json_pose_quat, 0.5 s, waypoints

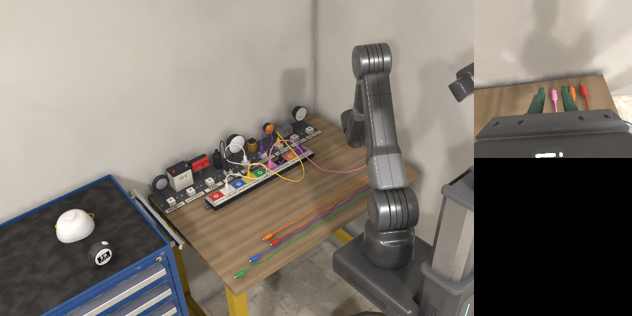R 444 -405 82, -4 -68 -73, -100 5 1, 32. Base. Camera -547 872 1205, 68 -42 -59, -58 -81 -9
{"arm": {"position": [0.444, -0.405, 0.082], "rotation": [0.268, 0.643, -0.672, 0.250], "gripper": 0.032}, "base": [0.000, 0.000, 0.000]}

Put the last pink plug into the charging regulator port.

{"arm": {"position": [0.443, -0.411, 0.048], "rotation": [0.275, 0.664, -0.632, 0.288]}}
